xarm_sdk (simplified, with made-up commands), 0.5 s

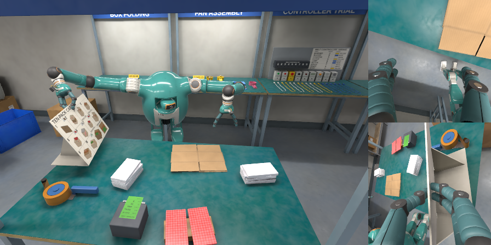R 408 -555 331, 52 39 -76, -5 -88 -48, 0, tips 0 -6 144, 12 8 146, -12 9 146. L 435 372 155, 0 0 -100, 0 -100 0, 126, tips 0 75 145, 12 -74 147, -12 -74 147. Base. Camera 1514 -53 765, -88 12 -46, 14 99 -1
right.set_servo_cartesian([408.2, -555.2, 331.0, -147.9, -25.8, -18.6])
right.set_gripper_position(0)
right.move_thumb(0.0, -6.0, 144.1)
right.move_index(11.5, 7.8, 145.8)
right.move_middle(-11.5, 8.8, 146.4)
left.set_servo_cartesian([435.1, 372.1, 155.0, 180.0, 0.0, 0.0])
left.set_gripper_position(850)
left.move_thumb(0.0, 75.1, 145.4)
left.move_index(11.5, -74.1, 146.5)
left.move_middle(-11.5, -74.1, 146.5)
base.move(0.0, 0.0, 0.0)

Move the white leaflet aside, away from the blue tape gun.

right.set_servo_cartesian([404.0, -577.8, 276.3, -147.5, -26.0, -31.3])
right.set_gripper_position(4)
right.move_thumb(0.0, 14.1, 131.9)
right.move_index(11.5, -8.4, 138.0)
right.move_middle(-11.5, -9.7, 137.7)
left.set_servo_cartesian([435.0, 372.3, 155.0, 180.0, 0.0, 0.0])
